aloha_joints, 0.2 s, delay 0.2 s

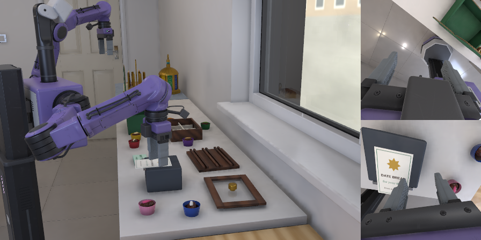R joints 99 132 104 116 37 144 -69, 192 -592 112, 1 1 -100, -6 -100 -1, 55. L joints 169 -13 -32 77 61 -124 17, 441 333 370, 0 0 -100, 0 -100 0, 94. Torso joints 602. Base. Camera -341 -1511 509, 54 80 -25, 83 -56 -2
[2.957, -0.235, -0.551, 1.352, 1.058, -2.169, 0.288, 1.00, 1.727, 2.300, 1.817, 2.026, 0.649, 2.521, -1.207, 0.59, 0.602, 0.000, 0.000, 0.000]

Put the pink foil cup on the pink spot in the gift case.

[2.957, -0.238, -0.551, 1.357, 1.056, -2.163, 0.283, 1.00, 1.682, 2.419, 1.776, 1.801, 0.666, 2.367, -1.508, 0.59, 0.603, 0.000, 0.000, 0.000]
